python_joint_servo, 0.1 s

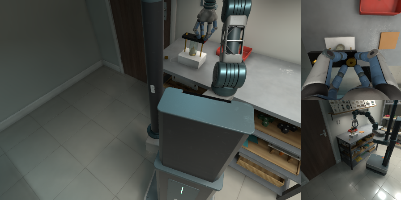R joints 27 -40 31 59 -69 90 -125, 586 84 1068, 0 0 -100, -89 -46 0, 37, tips 0 -28 157, 28 0 157, 0 28 157, -28 0 157. Torso joints 577. Base. Camera -452 12 1564, 63 28 -73, 36 -93 -5
arm.servo_j([0.465, -0.692, 0.542, 1.031, -1.212, 1.574, -2.181])
arm.gripper.move(0.037)
arm.move_thumb(0.000, -0.028, 0.157)
arm.move_index(0.028, 0.000, 0.157)
arm.move_middle(0.000, 0.028, 0.157)
arm.move_ring(-0.028, 0.000, 0.157)
torso.move(0.577)
base.move(0.000, 0.000, 0.000)

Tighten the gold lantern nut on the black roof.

arm.servo_j([0.465, -0.692, 0.542, 1.031, -1.212, 1.573, -2.178])
arm.move_middle(0.000, 0.027, 0.157)
arm.move_ring(-0.027, 0.000, 0.157)
